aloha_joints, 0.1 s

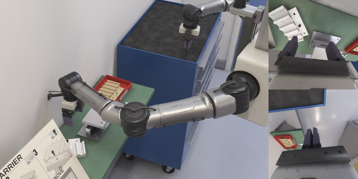R joints 95 48 -87 122 -83 94 -32, 430 -190 215, 0 1 -100, -96 -27 0, 4. L joints 77 49 -73 62 79 -92 26, 627 468 116, 0 0 -100, 26 -96 0, 87. Torso joints 357. Base. Camera -226 1374 1205, 41 -68 -61, -84 -54 3
[1.342, 0.860, -1.276, 1.077, 1.382, -1.610, 0.457, 0.92, 1.659, 0.846, -1.517, 2.129, -1.451, 1.637, -0.557, 0.05, 0.357, 0.000, 0.000, 0.000]

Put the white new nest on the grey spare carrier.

[1.310, 0.901, -1.248, 0.985, 1.370, -1.578, 0.572, 0.92, 1.659, 0.846, -1.517, 2.129, -1.450, 1.637, -0.557, 0.00, 0.357, 0.000, 0.000, 0.000]
